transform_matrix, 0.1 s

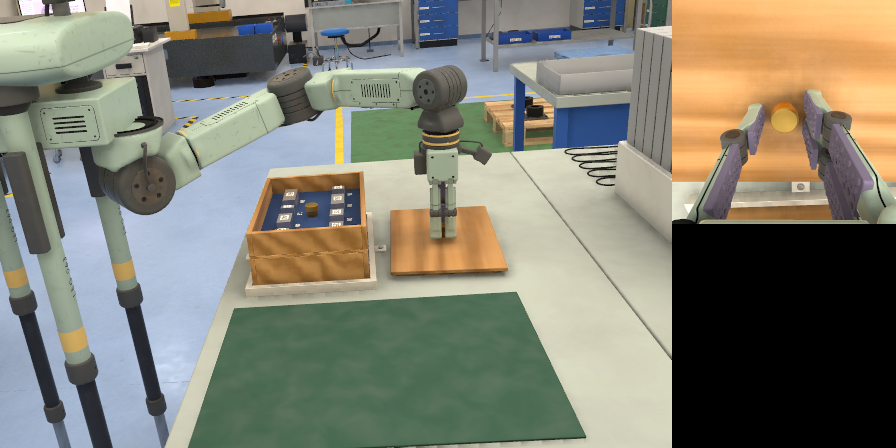R 781 -43 887, 0 0 -100, -5 -100 0, 35. Base. Camera 654 -1160 1357, -5 92 -38, 100 3 -8
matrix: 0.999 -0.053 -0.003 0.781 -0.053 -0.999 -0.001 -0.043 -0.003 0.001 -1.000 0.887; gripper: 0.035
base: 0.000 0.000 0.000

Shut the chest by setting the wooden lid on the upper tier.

matrix: 0.999 -0.054 -0.002 0.781 -0.054 -0.999 -0.001 -0.043 -0.001 0.001 -1.000 0.885; gripper: 0.000
